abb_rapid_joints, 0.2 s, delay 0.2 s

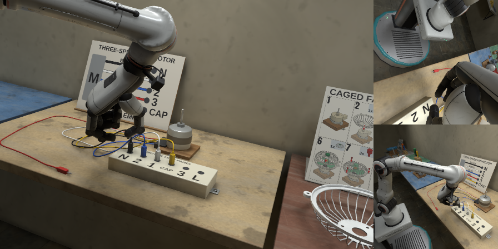R joints 47 17 83 -20 120 142, 470 -318 108, 43 -5 -90, -49 82 -28, 8, tips 24 45 155, 25 88 157, 9 61 105, -14 57 94, -30 55 84. Torso joints 309. Base. Camera -211 -757 444, 88 35 -33, 40 -91 13
MoveAbsJ [46.6,17.1,83.4,-20.4,120.1,141.7], vmax, fine, tool0;
g_MoveTo 8.0;
Set_thumb [24.3,45.5,154.9];
Set_index [24.9,88.2,156.6];
Set_middle [8.9,61.4,105.2];
Set_ring [-13.9,57.0,93.7];
Set_little [-30.2,55.4,84.5];
Set_torso [308.6];
Set_base [0.0,0.0,0.0];

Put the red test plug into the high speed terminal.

MoveAbsJ [36.5,12.0,88.6,-34.3,121.1,142.6], vmax, fine, tool0;
g_MoveTo 7.8;
Set_thumb [24.4,45.3,154.6];
Set_index [25.4,88.2,156.0];
Set_middle [8.8,61.8,105.4];
Set_ring [-14.0,57.1,93.5];
Set_little [-29.9,55.4,84.2];
